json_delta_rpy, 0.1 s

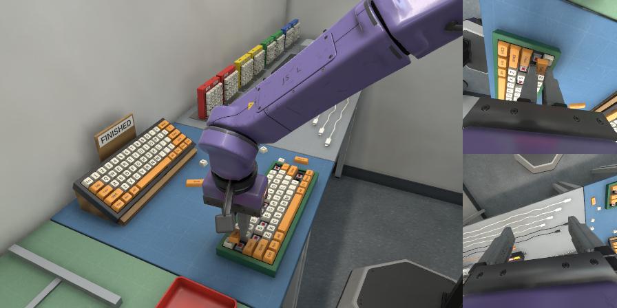R 353 -58 1146, 0 0 -100, 0 100 0, 94. L 416 515 879, 5 -17 -98, 97 23 1, 14. Camera 195 877 1320, 45 -69 -56, -84 -54 0

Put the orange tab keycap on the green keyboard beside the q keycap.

{"left": {"position": {"x": -1.6, "y": -0.2, "z": -0.7}, "rotation": {"roll": 0.0, "pitch": 0.1, "yaw": -0.7}, "grip": 0.12}}
